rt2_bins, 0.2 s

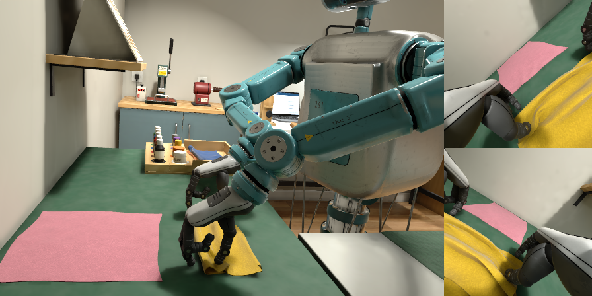R 532 83 820, 24 16 -96, 94 -27 19, 17, tips 16 25 124, 15 71 125, 7 43 74. L 590 273 815, -3 -3 -100, -98 21 2, 19, tips 15 -23 124, 15 -71 125, 6 -44 74. Base. Camera 790 755 1131, -39 -89 -22, -92 38 9

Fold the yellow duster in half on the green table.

0 125 129 127 128 129 128 182 128 127 128 128 129 128 128 128 128 128 128 128 128 128 128 201 128 129 129 128 127 128 128 128 128 128 128 128
